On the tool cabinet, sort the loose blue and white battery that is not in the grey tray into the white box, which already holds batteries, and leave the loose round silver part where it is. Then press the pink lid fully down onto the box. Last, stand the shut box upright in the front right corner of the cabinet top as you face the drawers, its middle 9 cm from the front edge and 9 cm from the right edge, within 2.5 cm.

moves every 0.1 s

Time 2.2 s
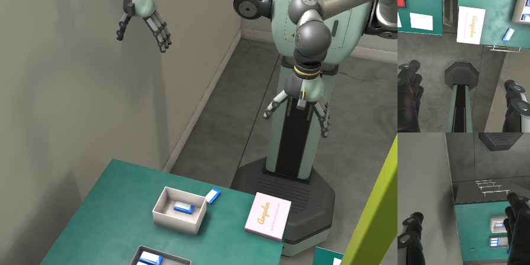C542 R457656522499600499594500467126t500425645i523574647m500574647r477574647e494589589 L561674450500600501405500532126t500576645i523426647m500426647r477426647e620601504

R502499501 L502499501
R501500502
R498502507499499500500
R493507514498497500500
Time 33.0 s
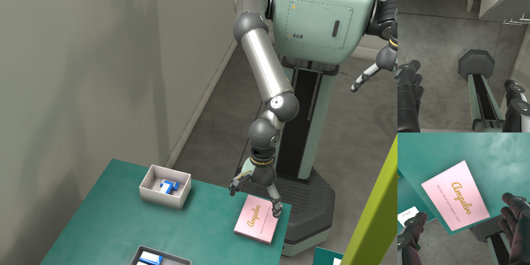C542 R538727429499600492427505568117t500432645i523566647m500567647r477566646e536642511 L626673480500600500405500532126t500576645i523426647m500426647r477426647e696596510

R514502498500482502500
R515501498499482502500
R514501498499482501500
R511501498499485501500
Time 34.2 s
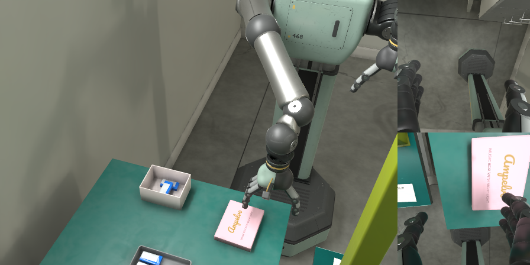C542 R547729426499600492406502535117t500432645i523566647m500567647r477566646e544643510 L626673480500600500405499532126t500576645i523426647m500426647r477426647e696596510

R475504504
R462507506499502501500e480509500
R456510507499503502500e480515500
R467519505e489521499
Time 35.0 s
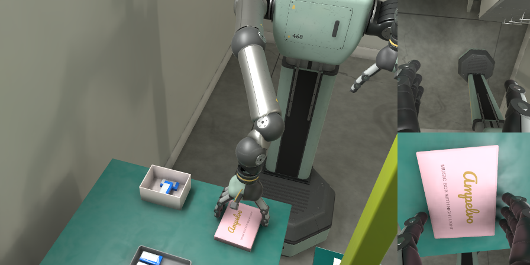C542 R528742427496599491408500538117t500432645i523566647m500567647r477566646e535653510 L626673479500600500405499532126t500576645i523426647m500426647r477426647e696596511

hold
hold
Rt500502500i500499500m500498500r500498500
Rt500505500i500496500m500494500r500494500
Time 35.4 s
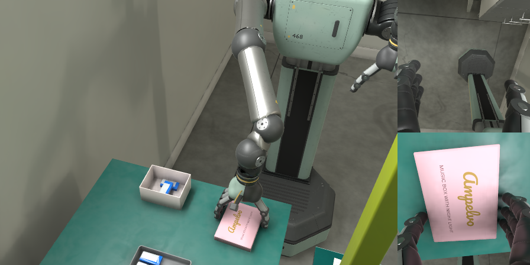C542 R528743426496599490408500539116t500432645i523566647m500566647r477566646e535654510 L626673480500600500405500532126t500576645i523426647m500426647r477426647e696596511

Rt500509500i500493500m500491500r500491500
Rt500510500i500490500m500490500r500489501
Rt500508500i500490500m500495500r500494501
Rt500498500i500502499m500499500r500498500
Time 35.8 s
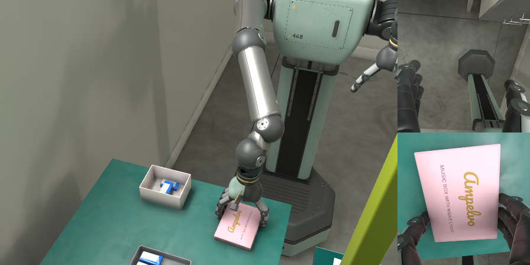C542 R528743426496599490408500539101t500439645i523558647m500558646r477559646e535654510 L626673480500600500405499532126t500576645i523426647m500426647r477426647e696596510

Rt500500501i500502500m500498501r500497501
Rt500501501
Rt500505501i500497500m500496500r500495500
hold
Rr500496500
hold
Rt500505501
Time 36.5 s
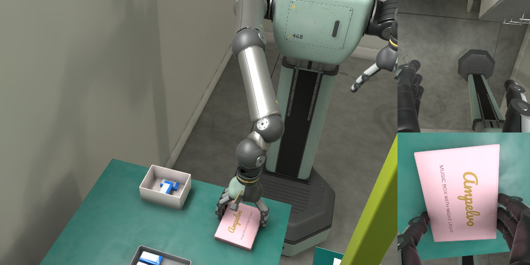C542 R528743426496599490408500539101t500438645i523557647m500557646r477557646e535654510 L626673480500600500405499532126t500576645i523426647m500426647r477426647e696596510

R500497502r500496501
R500487502
R498476503
R494469505500504500500
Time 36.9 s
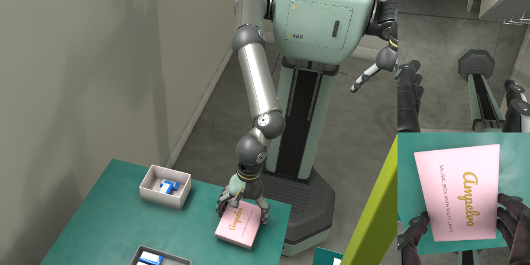C542 R528738426496599490408500539101t500438645i523557647m500557646r477557646e534650510 L626674479500600500405499532126t500576645i523426647m500426647r477426647e696596510

R490468507501509500500
R486474509501514499500
R482481510500517499500
R480487512501518499500
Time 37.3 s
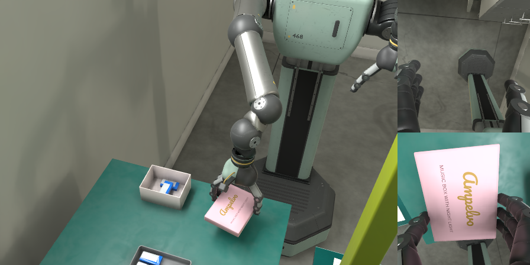C542 R523727429495600491417501556101t500438645i523557647m500557646r477557646e531643512 L626673480499600500405499532126t500576645i523426647m500426647r477426647e696596510

R480489512501517500500
R481491512501517500500
R481492512501518500500
R479494512501518500500
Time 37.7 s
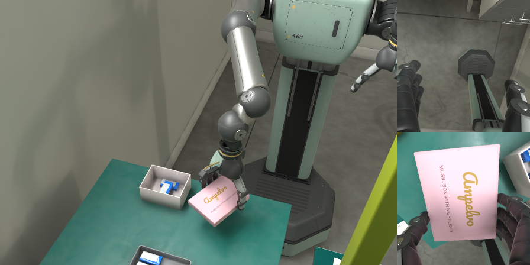C542 R514723433494600494435500576101t500438645i523557647m500557646r477557646e527642513 L626673480500600500405499532126t500576645i523426647m500426647r477426647e696596510

R479496512501517500500
R479497513500518500500
R479498513500518500500
R478498513501518500500
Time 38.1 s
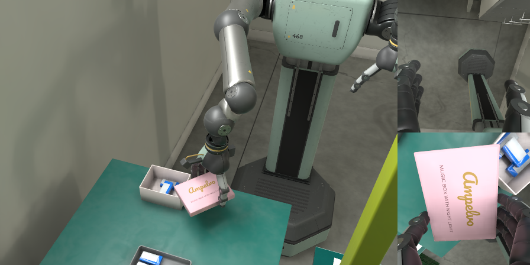C542 R505722437493600496458500591101t500438645i523557647m500557646r477557646e522642514 L626673480500600500405499532126t500576645i523426647m500426647r477426647e696596510

R479499513501518501500e492502502
R480498512500517501500
R478498513500517501500
R478499513500518501500e492500503
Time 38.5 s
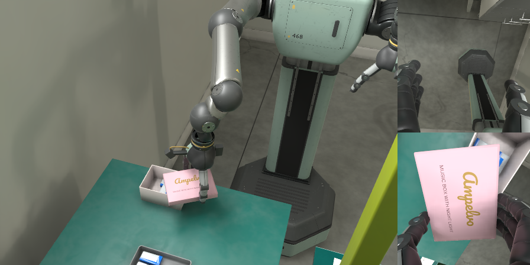C542 R496721441491600499483500599101t500438645i523557647m500557646r477557646e518642516 L626673480500600500405499532126t500576645i523426647m500426647r477426647e696596510

R478499513500518501500e492501503
R479498513500518501500e494502502
R480498513500517501500e495504501
R479498512500517501500e495504501
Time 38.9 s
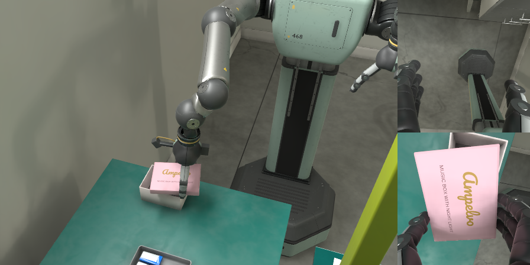C542 R486721446490600501510500600101t500438645i523557647m500557646r477557646e513641518 L626673480500600500405500532126t500576645i523426647m500426647r477426647e696596511

R480499512500517501500e498504500
R483499511500515501500e499502500
R488498508500511501500
R494499506
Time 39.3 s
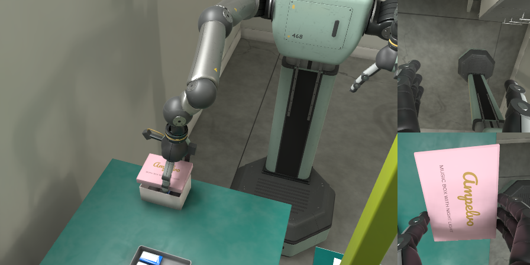C542 R478721450490599504532500595101t500438645i523557647m500557646r477557646e511641518 L626673480500600500405500532126t500576645i523426647m500426647r477426647e696596510

hold
hold
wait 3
R501499503
hold
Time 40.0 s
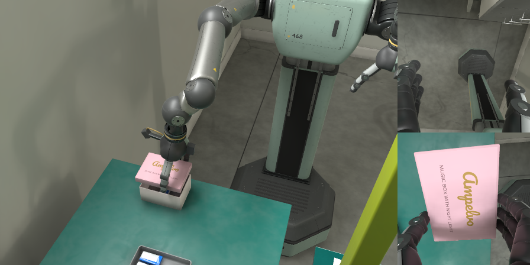C542 R478721450489599504532500595101t500438645i523557647m500557646r477557646e511641519 L626673480500600500405500532126t500576645i523426647m500426647r477426647e696596510

hold
hold
R501508504
R501517504
R501518504
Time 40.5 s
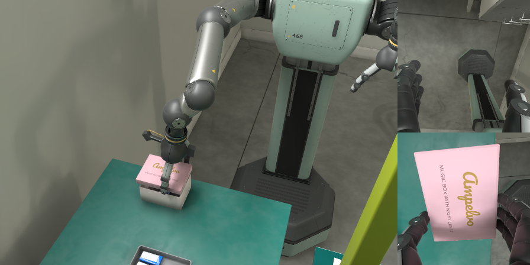C542 R478724450489599504532500595101t500438645i523557647m500557646r477557646e509642519 L626673480500600500405500532126t500576645i523426647m500426647r477426647e696596510

R500514503
R501511503
R501509502
R501511502
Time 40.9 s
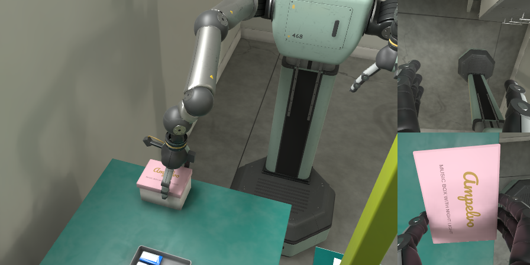C542 R478730450489599504532500595101t500438645i523557646m500557646r477557646e508645519 L626673480500600500405500532126t500576645i523426647m500426647r477426647e696596510

R501512502
R501508503t500504500i500498501m500496501r500498500
R500503503
hold
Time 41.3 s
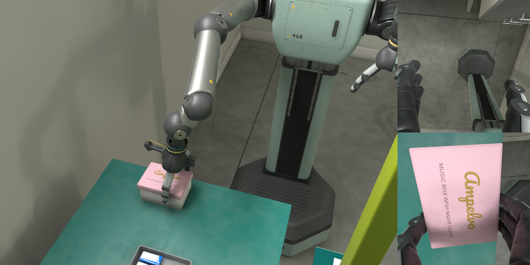C542 R478733450489599504532500595101t500438645i523558647m500557646r477557646e508646519 L626673479500600500405500532126t500576645i523426647m500426647r477426647e696596510

hold
Rt500504500m500497500
Rt500501500i500499500m500499500r500499500
Rt500500501i500501500m500501500r500501500
Rt500499500
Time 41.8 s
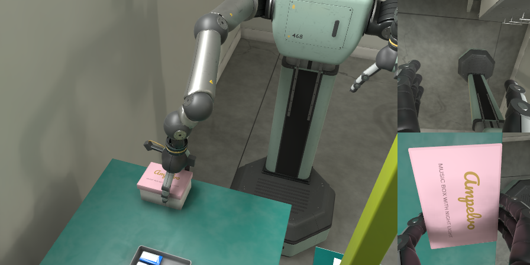C542 R478733451489599504532500595102t500437645i523557647m500557646r477557646e508646519 L626673480500600500405500532126t500576645i523426647m500426647r477426647e696596510

Ri500502500m500501500r500502500
Rt500499500i500502500m500502500
Rt500497500i500504500m500503500r500504500
Ri500503500m500503500
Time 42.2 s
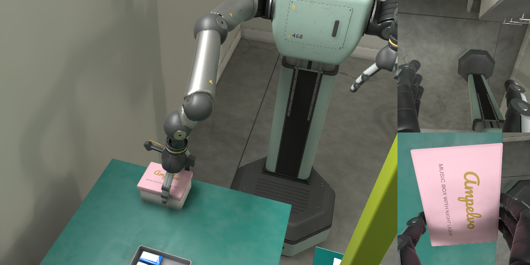C542 R478733451489599504532500595106t500435645i523560647m500559646r477559646e508646519 L626673480500600500405500532126t500576645i523426647m500426647r477426647e696596510

Rt500499500m500504500r500504500
Rt500501500
Rt500502500
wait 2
R500497502t500505500i500498499m500496500r500496500
R500495501t500507500i500495499m500494500r500494500
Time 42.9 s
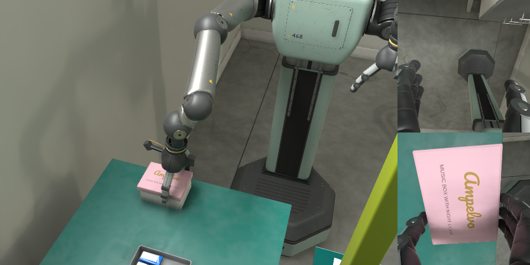C542 R478733450489599504532500595105t500437645i523560647m500561647r477561646e508646519 L626673480500600500405500532126t500576645i523426647m500426647r477426647e696596510

Rt500505500i500492499
R501498502t500498500i500499500m500495500r500494500
Rt500502502i500499501m500499501r500498501
Rt500505502i500499501
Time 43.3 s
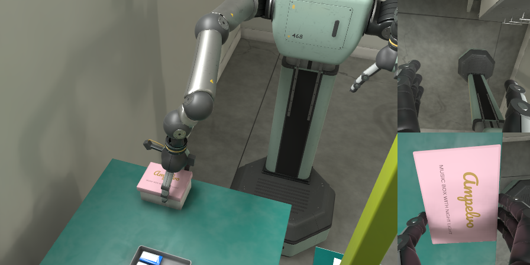C542 R478732450489599504532500595103t500437645i523558647m500558647r477557647e509646518 L626673480500600500405500532126t500576645i523426647m500426647r477426647e696596510

R501502503i500498501
R501504503t500507501i500496500m500497500r500498500
R500503503t500506500r500497500
Rt500505500
hold
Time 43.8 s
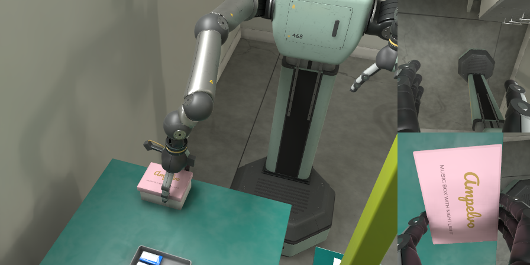C542 R478733450489599503532500595101t500439645i523558646m500558647r477558647e508647519 L626673480500600500405500532126t500576645i523426647m500426647r477426647e696596510

hold
Rt500503500i500498500m500499500r500499500
Rt500500501i500500501m500500501r500501500
Rt500499500i500501500m500501500
Ri500501500r500501500
Rt500499500i500501500m500501500r500501500
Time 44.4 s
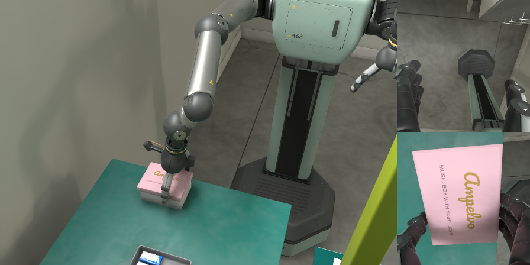C542 R478733450489599504532500595104t500437645i523559646m500559647r477559646e509647519 L626673480500600500405500532126t500576645i523426647m500426647r477426647e696596510

Ri500502500m500502500r500502500
R501499502t500498500i500502500m500502500r500502500
Rt500499500i500503500m500502500r500502500
Ri500502500
Rt500501500i500501500
Rr500501500
hold
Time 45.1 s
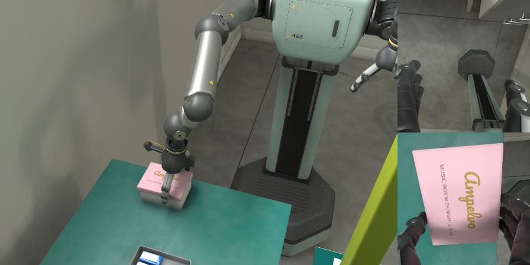C542 R478733450489599504532500595107t500436645i523562646m500562647r477561647e509647518 L626673480500600500405500532126t500576645i523426647m500426647r477426647e696596510

R500498503499500500500
hold
R497501505498500499500
R494503505495500499500
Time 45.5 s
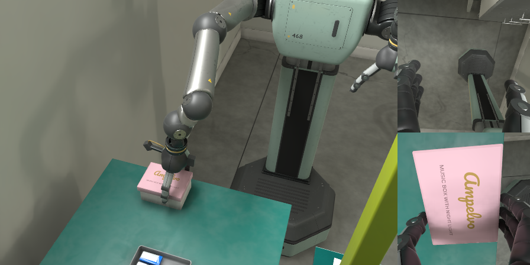C542 R478733450490599502532501595107t500436645i523562646m500562647r477562647e506646520 L626673480500600500405499532126t500576645i523426647m500426647r477426647e696596510

R490503506491500498500
R489504506489500498500
R489504506490500498500
R492503504492500498500
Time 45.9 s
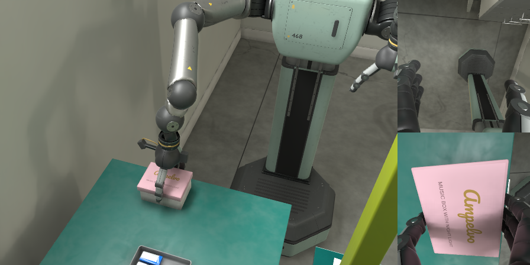C542 R473736452492599489532513594107t500436645i523562646m500562647r477562647e490643531 L626673480500600500405500532126t500576645i523426647m500426647r477426647e696596510

R496502503494500498500
R499500502
hold
hold
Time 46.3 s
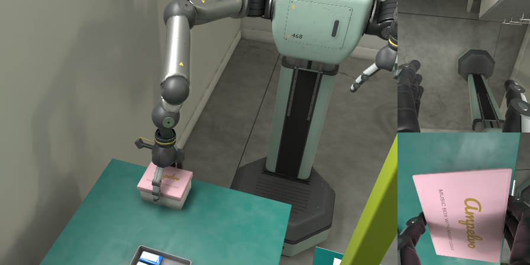C542 R472736452494598483532518593107t500436645i523562646m500562647r477562647e485643536 L626673480500600500405500532126t500576645i523426647m500426647r477426647e696596510

Rt500504500i500496500m500497500r500496500
Rt500507500i500493500m500494500r500493500
Rt500510500i500490500m500491500r500490500
Rt500501501i500494500m500496500r500495500
Rt500498501i500499500m500501500r500499500
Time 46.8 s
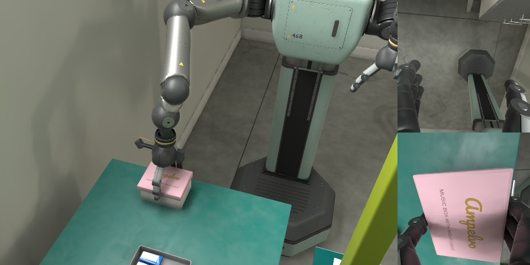C542 R472736452494598484532517593099t500439645i523556646m500556647r477556646e486643536 L626673480500600500405500532126t500576645i523426647m500426647r477426647e696596510

Rt500503502i500499501m500500501r500499501
Rt500508502i500498501m500497501r500498501
Rt500508501m500497500
Rt500508500i500495500m500496500r500496500
Rt500507500r500495500
Rm500496500
Rt500506501
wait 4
R500499500
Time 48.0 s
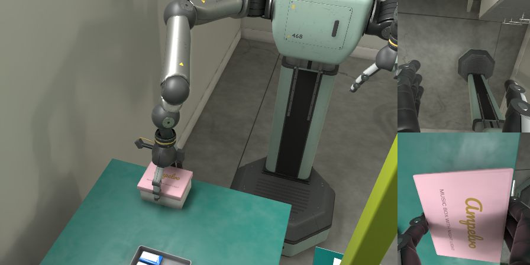C542 R472736452494598484532517593097t500441645i523556646m500556647r477556646e486643536 L626673480500600500405500532126t500576645i523426647m500426647r477426647e696596510

hold
hold
hold
R499489501
R495480502
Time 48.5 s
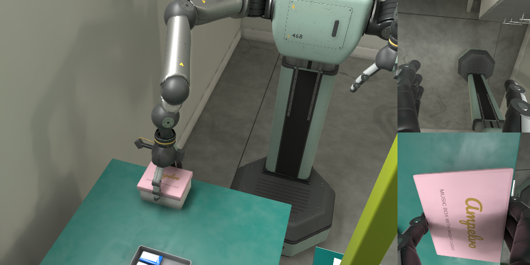C542 R472735452494598484532517593097t500441645i523556646m500556647r477556646e486643535 L626673480500600500405500532126t500576645i523426647m500426647r477426647e696596510

R483480505
R470487509
R460493511500499500500
R453497513e499514497
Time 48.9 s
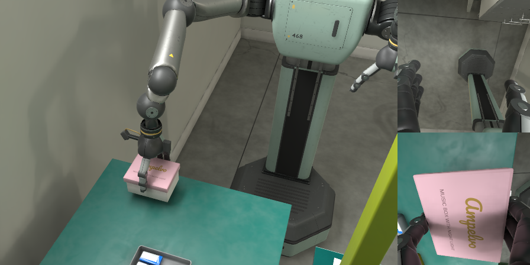C542 R460729455494598483532518593097t500441645i523556646m500556647r477556646e484641537 L626673480500600500405500532126t500576645i523426647m500426647r477426647e696596510

R452500514
R455501513
R468504509
R481508506
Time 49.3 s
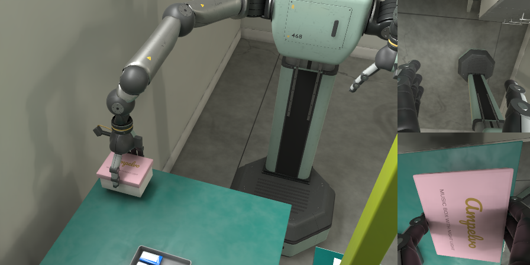C542 R441730460494598484532517593097t500441645i523556646m500556647r477556646e485647535 L626673480500600500405500532126t500576645i523426647m500426647r477426647e696596510

R493506504
hold
hold
hold
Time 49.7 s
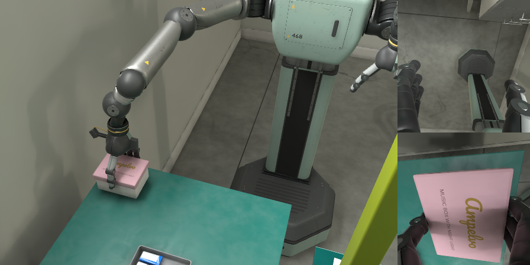C542 R439732460494598484531518593097t500441645i523556646m500556647r477556646e485649535 L626673480500600500405500532126t500576645i523426647m500426647r477426647e696596510

hold
hold
R502499502
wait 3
R502504502
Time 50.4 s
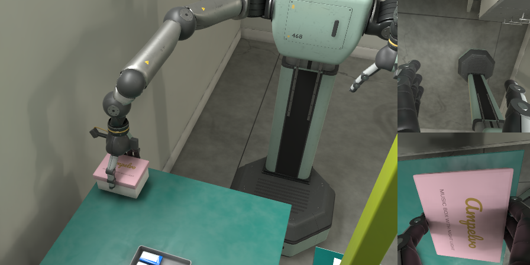C542 R439732460494598483531518593097t500441645i523556646m500556647r477556646e485649535 L626673480500600500405500532126t500576645i523426647m500426647r477426647e696596510

R502509502
R501510502
R501507502
R502504502
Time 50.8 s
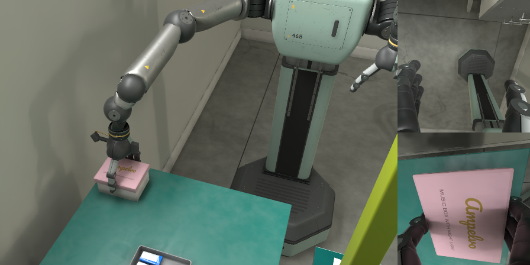C542 R439736460494598484531518593097t500441645i523556646m500556647r477556646e485651535 L626673480500600500405500532126t500576645i523426647m500426647r477426647e696596510

hold
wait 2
Rt500503500i500498500m500498500r500498500
Rt500499500i500500501m500500501r500500501
Ri500501500m500501500r500501500
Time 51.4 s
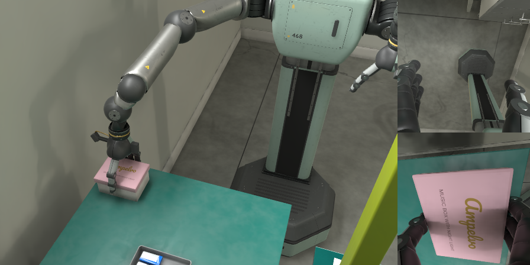C542 R439736460494598484531517593099t500439645i523556646m500556647r477556647e485651534 L626673480500600500405500532126t500576645i523426647m500426647r477426647e696596510

Ri500501500m500501500r500501500
R501501502t500500501i500501500m500501500r500501500
Rt500499500i500501500m500502500r500501500
Rt500496500i500505500m500505500r500505500
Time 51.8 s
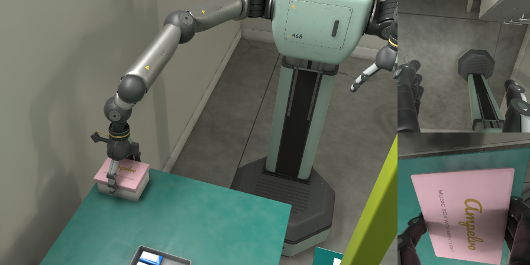C542 R439737460494598483531518593103t500437645i523558646m500558647r477558647e485652534 L626673480500600500405500532126t500576645i523426647m500426647r477426647e696596510

Rt500496500i500505500m500505500r500505500
Rt500496500
Rt500499500
Rt500501500
Rt500502500
R502493503t500499500i500503500m500503500r500503500
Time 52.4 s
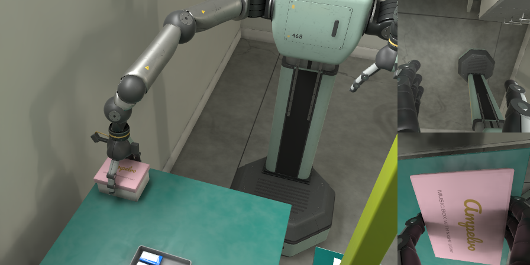C542 R439737460494598484531518593110t500435645i523562646m500562647r477562647e485652535 L626673480500600500405500532126t500576645i523426647m500426647r477426647e696596510

R503483504t500497500i500505500m500505500r500505500
R503473506m500504500
R504469507
R507465509
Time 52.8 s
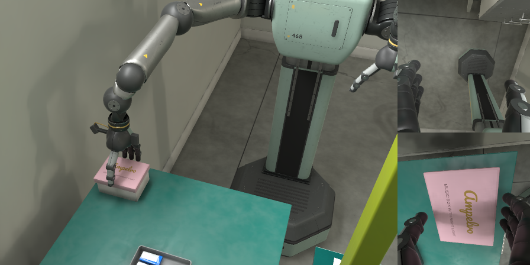C542 R439728462494598483531518593117t500432644i523567646m500567647r477567647e483645538 L626673480500600500405500532126t500576645i523426647m500426647r477426647e696596510

R512462510
R513463511
R512469509
R508480507
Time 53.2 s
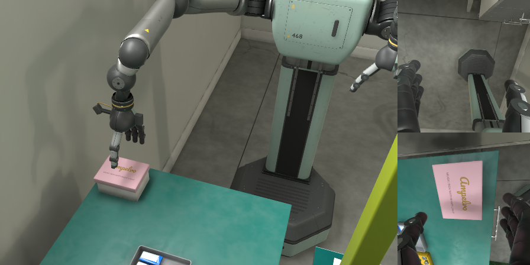C542 R444713465494598483532518593118t500431644i523567646m500567647r477567647e480635545 L626673480500600500405500532126t500576645i523426647m500426647r477426647e696596510

R504491503
hold
hold
hold
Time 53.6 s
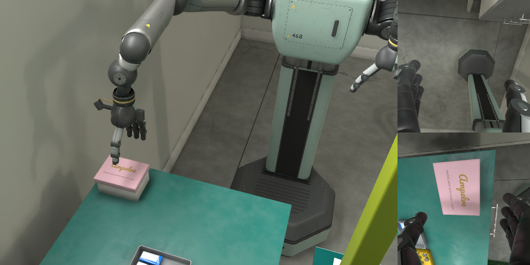C542 R445711466494598484532517593118t500431644i523567646m500567647r477567647e480634545 L626673480500600500405500532126t500576645i523426647m500426647r477426647e696596510

hold
hold
hold
hold
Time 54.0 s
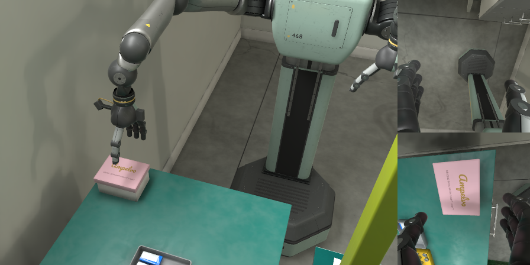C542 R445711466494598483532518593118t500431644i523567646m500567647r477567647e480634545 L626673480500600500405500532126t500576645i523426647m500426647r477426647e696596510

hold
hold
hold
hold
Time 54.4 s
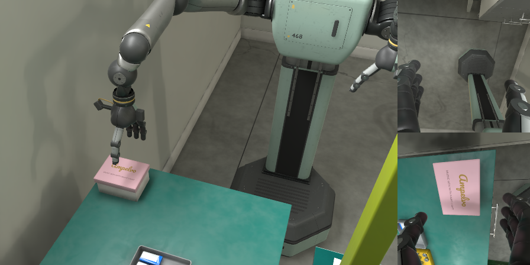C542 R445711466494598484532517593118t500431644i523567646m500567647r477567647e480634545 L626673480500600500405500532126t500576645i523426647m500426647r477426647e696596510

hold
